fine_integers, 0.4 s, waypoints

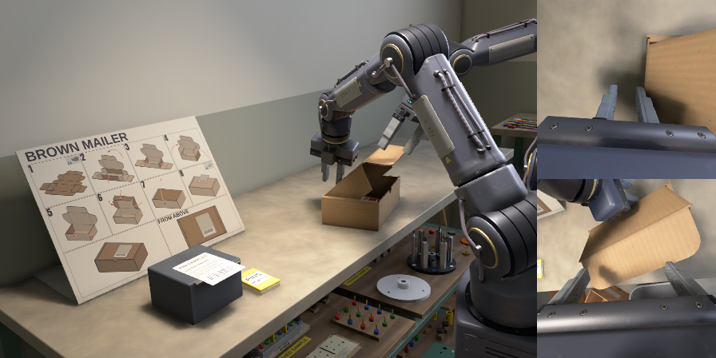R 376 -57 1029, 46 22 -86, -9 -95 -29, 110. L 554 -62 925, 26 -30 -92, -96 -17 -21, 27. Base. Camera -99 1005 1297, 61 -74 -28, -78 -62 -5
37568,-5748,102889,-27885,2254,-6675,11000,55391,-6182,92525,22799,-19822,6178,2663,0,0,0

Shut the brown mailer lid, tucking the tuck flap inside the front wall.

39889,-6488,99205,-26381,5420,-6261,11000,55003,-6391,92114,22772,-19802,6086,2810,2,-9,-3
